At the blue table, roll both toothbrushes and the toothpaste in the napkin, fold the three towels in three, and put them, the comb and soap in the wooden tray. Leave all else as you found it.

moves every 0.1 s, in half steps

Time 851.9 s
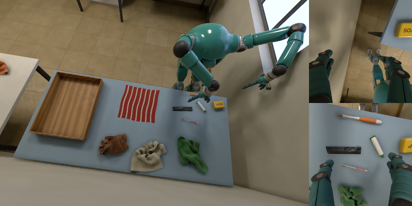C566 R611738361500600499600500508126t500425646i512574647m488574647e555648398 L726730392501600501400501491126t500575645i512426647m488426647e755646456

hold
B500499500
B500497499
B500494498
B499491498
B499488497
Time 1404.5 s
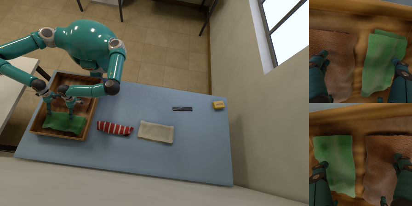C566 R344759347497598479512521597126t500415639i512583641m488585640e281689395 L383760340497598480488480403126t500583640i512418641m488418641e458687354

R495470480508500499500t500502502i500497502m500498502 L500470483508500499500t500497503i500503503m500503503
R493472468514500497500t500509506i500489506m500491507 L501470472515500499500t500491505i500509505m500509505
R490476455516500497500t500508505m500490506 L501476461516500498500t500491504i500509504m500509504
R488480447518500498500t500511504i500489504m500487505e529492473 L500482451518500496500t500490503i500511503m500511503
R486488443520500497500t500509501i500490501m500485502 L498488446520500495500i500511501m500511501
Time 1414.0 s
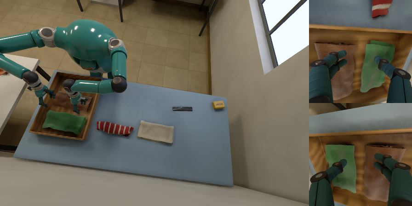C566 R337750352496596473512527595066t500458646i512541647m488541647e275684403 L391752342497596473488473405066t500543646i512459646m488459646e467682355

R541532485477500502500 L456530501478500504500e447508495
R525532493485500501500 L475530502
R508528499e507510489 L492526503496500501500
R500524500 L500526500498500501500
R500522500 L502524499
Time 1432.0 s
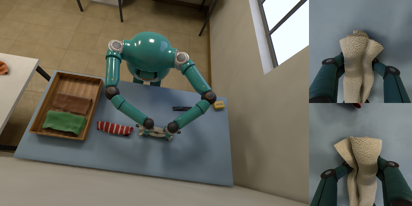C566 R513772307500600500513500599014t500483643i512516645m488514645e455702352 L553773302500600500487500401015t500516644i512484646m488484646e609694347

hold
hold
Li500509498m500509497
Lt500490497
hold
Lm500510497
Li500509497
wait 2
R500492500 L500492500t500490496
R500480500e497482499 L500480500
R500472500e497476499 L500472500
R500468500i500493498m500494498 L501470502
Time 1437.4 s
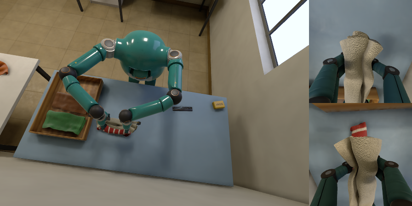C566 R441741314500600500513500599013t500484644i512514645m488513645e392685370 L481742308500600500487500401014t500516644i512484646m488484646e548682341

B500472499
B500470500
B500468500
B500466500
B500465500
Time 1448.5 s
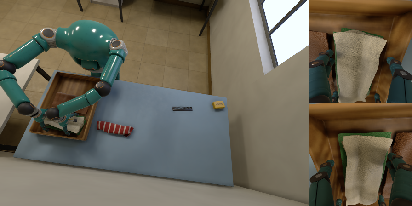C566 R341760320500600500512500599126t500427646i512572646m488572647e298694381 L380761314500600500488500401126t500573645i512428647m488428647e443693354

R500498500 L500498500
R500498500
L500498500
R500498500 L500498500
hold
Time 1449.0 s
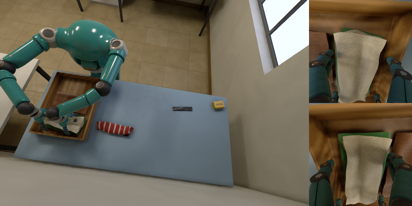C566 R341759320500600500512500599126t500427646i512572646m488572647e298694381 L381760314500600500488500401126t500573645i512428647m488428647e443693354

R500498500 L500498500
hold
hold
hold
R487468505t500508500i500491500m500492500 L511468502t500490500i500508500m500508500
R472440510t500512500i500488500m500488500 L524440502t500487500i500512500m500512500
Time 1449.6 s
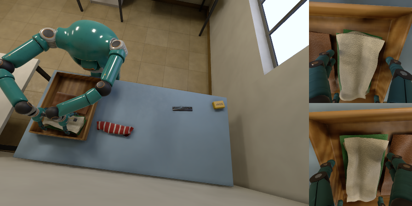C566 R339754321500600499512501599119t500431646i512567647m488567647e297693382 L382755314500600500488500401118t500568646i512433647m488432647e444692354

R454450514t500511500i500488500m500489500 L542450500t500488500i500511500m500511500
R440478515t500508500i500489500m500489500 L561480498t500492500i500511500m500510500
R427492515t500506500i500488500m500489500 L574492493t500494500i500511500m500511500
R421494515t500505500i500488500m500489500e462488537 L581492490t500495500i500511500m500511500
R427494515t500506500i500488500m500489500 L576494492t500495500i500511500m500510500
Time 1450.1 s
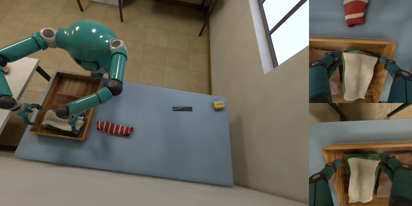C566 R320749325500600499512501599089t500444646i512549647m488550647e287689390 L401750313500600499488499401088t500555646i512450647m488450647e462686353

R441494512t500507499i500495500m500489500 L561496493t500494500i500504500m500509500
R466498506t500508499i500495500m500496500 L535500496t500493500i500504500m500504500
Rt500509500i500496500m500496500 Lt500492500i500504500m500504500
Rt500505500i500499500m500500499 Lt500501500i500503500m500502500
Rt500501501i500497500m500495500 Lt500497500i500507499m500506499
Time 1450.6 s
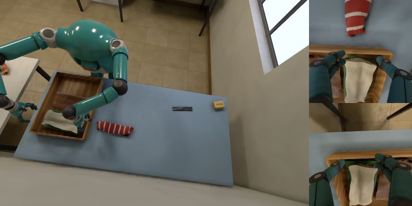C566 R314748326500600500512500599072t500454646i512542647m488542647e283688394 L407750313500600500488500401075t500548646i512456647m488457647e469686353

Rt500501500i500499500m500498500 Li500501500m500501500
Rt500503500m500499500 Lt500496500
Lt500497500i500498500m500498500
R508502499t500509500i500495500m500495500 L492500501t500496500i500503500m500503500
R530504496t500512500 L471502502t500496500
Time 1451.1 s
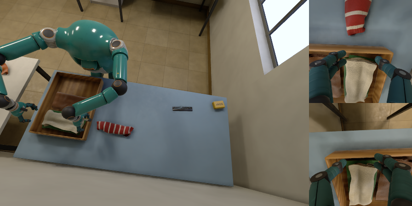C566 R315748326500600500512500599063t500459646i512539647m488539647e283688394 L405750313500600500488500401067t500543646i512459647m488459647e469686353

R552504490502500499500i500495500m500495500 L448504502t500499500i500501500m500501500
R564506488t500505500i500495500m500495500 L433506502t500495499i500504499m500504499
R568508489t500502500i500495500m500495500 L430506506502500499500t500499500i500501500m500501500
R566508489t500503500i500499500m500499500e535502467 L434508506t500494500i500505500m500505500
R558510490500500500500t500506498i500496499m500496499e532500472 L442512504t500500501i500499500m500499500
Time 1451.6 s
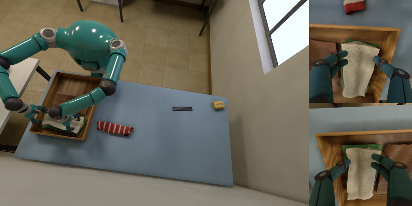C566 R333750323500600501512499599049t500468646i512534647m488533647e291690386 L388752314501600501488502401059t500539646i512463647m488463647e452688353

R546516492t500500499i500498500m500499500 L453518504t500501500i500499500m500499500
R536522494t500498500m500499500 L461522503t500502500
R527528497 L471526502
R518526498 L482526502
R508520499 L492522501
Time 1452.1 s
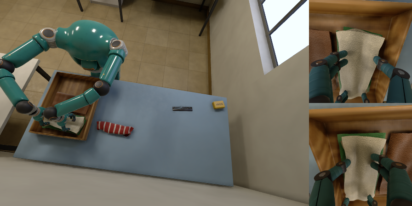C566 R341757322500600501512499599048t500468646i512532647m488532646e297693382 L379758314501600501488501401061t500540646i512461646m488461647e442692354

R503516501 L498516501
R500512500 L502514499
R500510500t500498500i500501500m500501500 L502512499t500501500i500498500m500498500
R500510500 L499510498
R499510498t500497500i500503500m500503500 L499508498t500502500i500497500m500497500
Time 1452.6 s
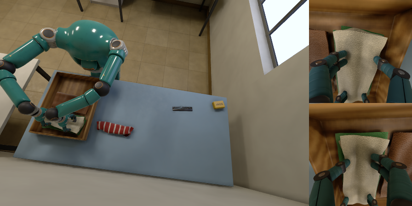C566 R341760322500600501512499599050t500466645i512532647m488532646e297694381 L379761314501600501488501401063t500541646i512460646m488460647e441694354

R499508498 L499508498t500502500i500498500m500498500
R501508497t500496500i500504500m500504500 L499508498t500503500i500498500m500498500
R499508498t500497500 L499508498m500498500
R499508498t500496500i500504500m500504500 L499508498t500503500i500497500m500497500
R499508498 L500510500
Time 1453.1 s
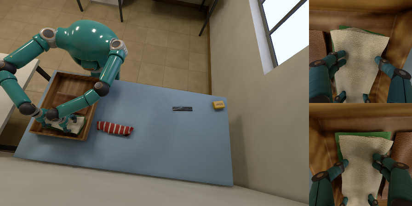C566 R341762321500600501512499599059t500462645i512537647m488537646e297696381 L379764314501600501488501401069t500544646i512457646m488457647e441695354

R499510498t500496500i500504500m500505500 L500510500t500503500i500497500m500497500
R499510498i500504500 L501508497t500503500
R499510498t500495500i500505500m500506500 L499508496t500504499i500497500m500497500
R499510498t500495500i500504500 L499510498i500498500
R499510498i500503500 L499510498t500503500m500498500
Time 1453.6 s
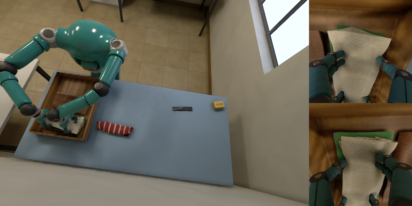C566 R341764321501600501512499599071t500456645i512543647m488544646e298697381 L379766313501600501488501401076t500548645i512455646m488454646e440697354

Lm500498500
Rt500501500m500501501 Li500499500
Rt500505500i500497500m500496500 Li500499500
Rt500511499i500492500m500491500
Rt500515498i500488499m500488499 Li500498500
Ri500488499m500488499 Lt500499500
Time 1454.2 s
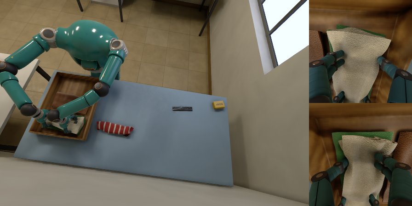C566 R341765321501600501512499599058t500464645i512539646m488539646e298697381 L379766313501600501488501401079t500549645i512454646m488453646e440697354

Rt500507499 Li500498501m500499501
Rt500503500i500494500m500493500 Lt500498500
Rt500501501
Rt500500501
Lt500497500i500502500m500502500
Rt500499501m500498501 Lt500493500i500505500m500505500
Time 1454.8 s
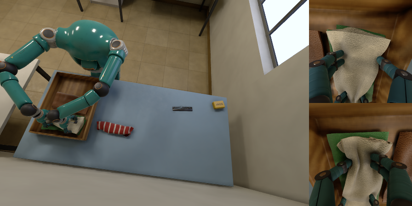C566 R341765321500600501512499599044t500471645i512531646m488531646e298697381 L379766313501600501488501401077t500548645i512453647m488453647e440697354

R498502494 L500502500t500489500i500508500m500508500
R499500490m500499500 L500500500t500492500
R499500490 Lt500494500i500506500m500506500
R499500490500500500500 L501498497i500506499m500506499
R498498488
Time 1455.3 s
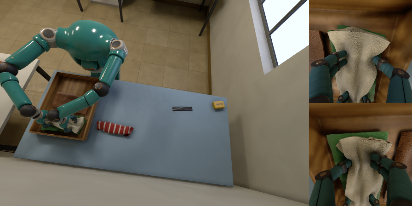C566 R341764320501600501512499599045t500470645i512531646m488532646e299697380 L379766313501600501488501401059t500537645i512461647m488461647e440697354

R498496488 L502496499t500498500m500504500
R499494492 L500492500
R500490494 L500488500i500502500
R500484494 L500486500
R499480496 L500482500m500501500
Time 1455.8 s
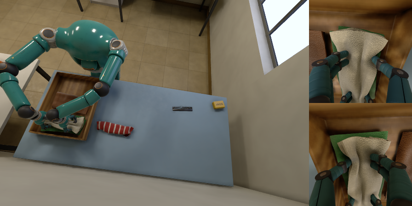C566 R340762317500600501512499599044t500470645i512530646m488531646e300697379 L380763313501600501488501401054t500536645i512464646m488465647e441695354

R492478503t500498500i500502500m500501500e493480505 L501476502t500502500i500499500m500499500
R484474510t500494500i500505500m500505500 L503474501t500506500i500495500m500495500
R479474512t500492500i500508500m500507500 L507474502t500508500i500493500m500493500
R479476512t500493500 L507476502m500493500
R486486507 L504486501i500496500m500496500
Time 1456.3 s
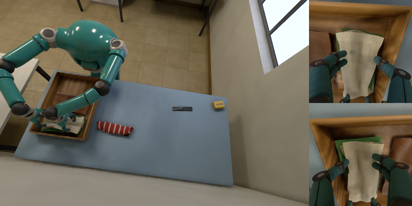C566 R336755319501600501512499599057t500463645i512536646m488536646e297692382 L381756314501600501488501401066t500542645i512459646m488459647e443692354

hold
R500502500
hold
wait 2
Rt500492500i500509500m500509500 Lt500508500i500492500m500492500
R502502499t500483500i500517500m500517500 Lt500517500i500484500m500483500
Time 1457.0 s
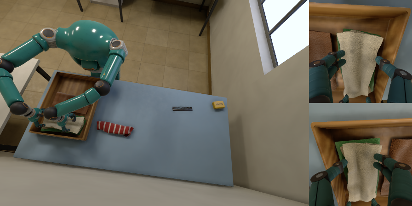C566 R336755320501600501512499599067t500457646i512542646m488541646e296692382 L381756314501600501488501401076t500547646i512454646m488454647e443691354

R504502501t500479500i500524500m500524500 Lt500525500i500477500m500477500
R506502500t500473500i500522501m500524501 L499502503503500501500t500521500i500477500m500480500
Rt500483500i500519500 Lt500513500i500484500m500485500
R504500499503500501500t500490500m500511500 Lt500507500m500491500
R506500500t500494499m500505499 L500502500t500505500m500496500
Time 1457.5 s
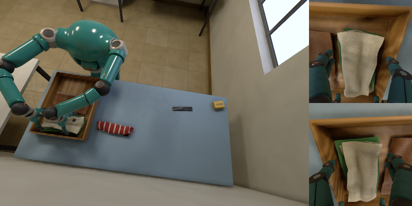C566 R337755320500600502512498599125t500429646i512571647m488570647e297692381 L381756314500600502488502401126t500573646i512427647m488427647e443692354

R506502500t500497499 Lt500502500
R506502500t500499500 L501502502
R506502500
R506502500 L501502502
R504502501 L500502500502500499500
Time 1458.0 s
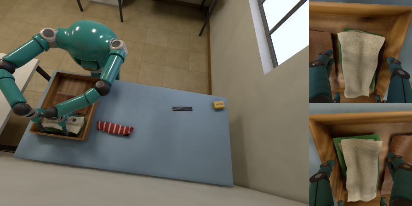C566 R339755320500600502512498599126t500427646i512572646m488572646e298692381 L381757314500600502488502401126t500574646i512427647m488427647e443692354

R504502501 L500502500
R504502499502500499500 L499502503
R504502499
R504502501 L500502500
R504502501 L500504500
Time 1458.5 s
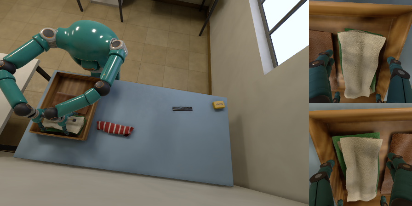C566 R340756320500600503512497599126t500427646i512572646m488572646e299693380 L381757314500600503488503401126t500574646i512427647m488427647e442692354

R504502501
R502504499 L500504500
R502504499 L500504500502500499500
R500506500 L500506500
R500510500 L500508500
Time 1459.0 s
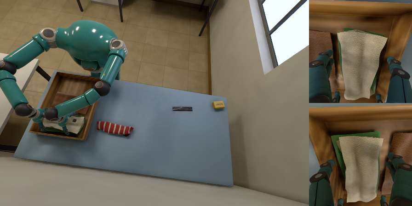C566 R340757320500600503512497599126t500427646i512572646m488572646e300693380 L381758315501600504488504401126t500574646i512427647m488427647e442693354

R500514500 L500514500
R500516500 L500518500
R500518500 L500520500
R500520500 L500520500
R500520500 L500520500
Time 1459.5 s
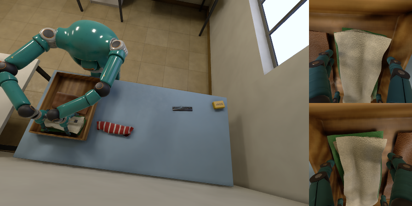C566 R341762320500600503512497599126t500427646i512572646m488572646e300696380 L381763315501600504488504401126t500574646i512427647m488427647e442696354

R500520500 L500520500
R500516500 L500518500
R500512500 L499512498
R500506500 L500506500
hold
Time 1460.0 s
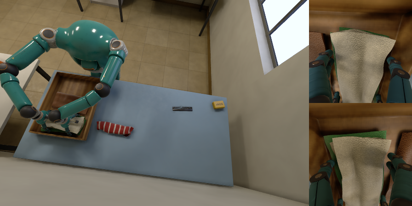C566 R341765320500600503512497599126t500427646i512572646m488572646e300698380 L381767315501600504488504401126t500574646i512427647m488427647e441698354

hold
hold
R500498500 L500498500498500501500
R500494500497500499500 L500496500496500501500
R500492500496500499500 L500494500494500502500
R501494502496500501500 L500494500496500499500
